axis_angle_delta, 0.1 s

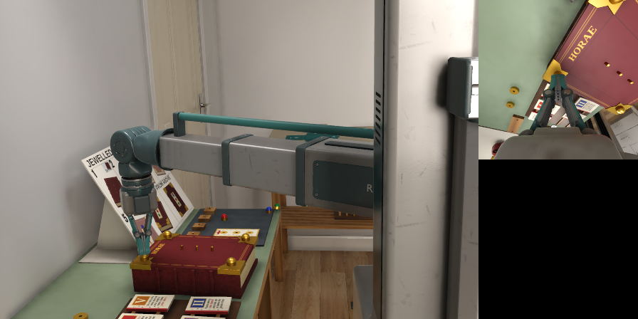R 382 644 96, 0 0 -100, 47 -88 0, 0. Camera -597 282 510, 97 14 -22, 13 -99 -5

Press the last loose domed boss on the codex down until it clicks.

position: 0.0 0.0 -1.2; rotation: -0.91 0.42 0.00 0.1
